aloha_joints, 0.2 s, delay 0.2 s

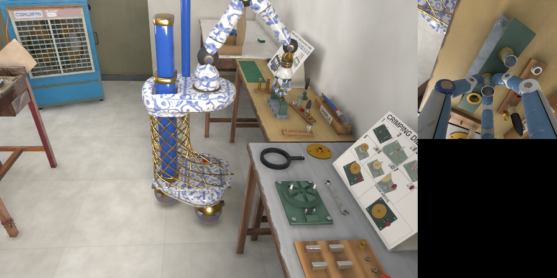R joints -3 23 -14 115 7 44 -17, 462 -60 908, -1 -1 -100, 100 5 -1, 19, tips 0 -16 146, 16 9 146, -15 9 146. Torso joints 514. Base. Camera -8 -1471 1572, 5 82 -57, 100 -4 4
[-0.055, 0.401, -0.236, 2.002, 0.121, 0.763, -0.302, 0.13, 0.000, -0.016, 0.146, 0.016, 0.009, 0.146, -0.015, 0.009, 0.146, 0.514, 0.000, 0.000, 0.000]

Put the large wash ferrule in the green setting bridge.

[-0.054, 0.373, -0.241, 1.986, 0.110, 0.804, -0.302, 0.35, 0.000, -0.034, 0.146, 0.030, 0.017, 0.147, -0.030, 0.018, 0.147, 0.514, 0.000, 0.000, 0.000]
